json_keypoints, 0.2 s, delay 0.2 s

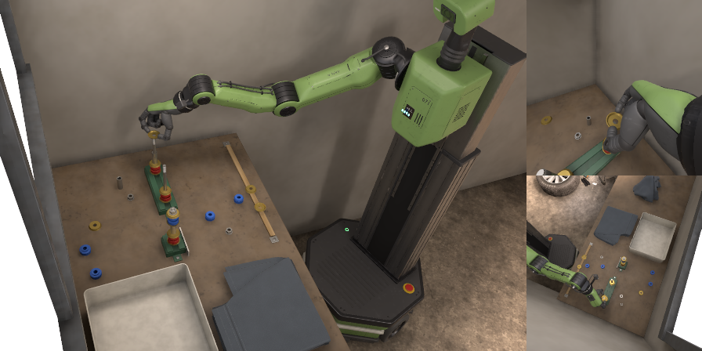R 710 -474 988, 40 14 -91, 34 -94 0, 18, tips 17 22 106, 17 67 108, 6 44 68, -10 41 60. Base. Camera 1287 566 2109, -49 -48 -73, -77 63 11
{"arm": {"points": [662.4, -491.1, 1096.5, 703.7, -455.9, 987.8, 716.6, -492.0, 987.8], "thumb": [16.5, 22.1, 106.2], "index": [17.2, 67.1, 108.0], "middle": [6.1, 43.7, 67.5], "ring": [-9.8, 41.1, 60.3]}, "base": [0.0, 0.0, 0.000]}

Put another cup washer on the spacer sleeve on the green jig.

{"arm": {"points": [663.9, -490.1, 1093.3, 705.6, -456.3, 984.5, 717.9, -490.0, 984.7], "thumb": [16.1, 23.7, 105.5], "index": [17.2, 64.1, 106.9], "middle": [6.2, 43.7, 67.6], "ring": [-9.8, 41.1, 60.4]}, "base": [0.1, 0.0, 0.000]}
